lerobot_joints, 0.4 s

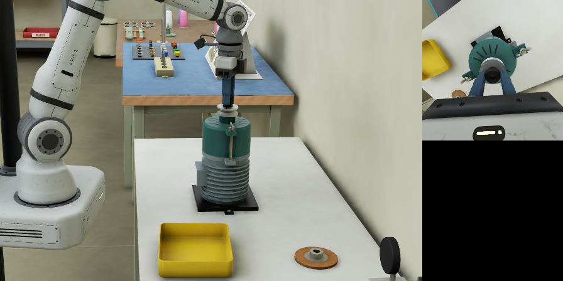R joints -30 16 96 0 68 -137, 498 250 1021, 0 0 -100, 22 97 0, 30. Torso joints 407. Base. Camera 558 -1609 1531, -5 95 -32, 100 6 3
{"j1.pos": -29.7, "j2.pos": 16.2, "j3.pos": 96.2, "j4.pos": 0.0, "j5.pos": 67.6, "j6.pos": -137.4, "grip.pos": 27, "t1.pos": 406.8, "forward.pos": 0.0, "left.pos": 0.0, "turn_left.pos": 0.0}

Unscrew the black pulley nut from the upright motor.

{"j1.pos": -29.7, "j2.pos": 15.9, "j3.pos": 96.6, "j4.pos": 0.0, "j5.pos": 67.0, "j6.pos": -167.3, "grip.pos": 41, "t1.pos": 406.7, "forward.pos": 0.3, "left.pos": 0.0, "turn_left.pos": 0.0}
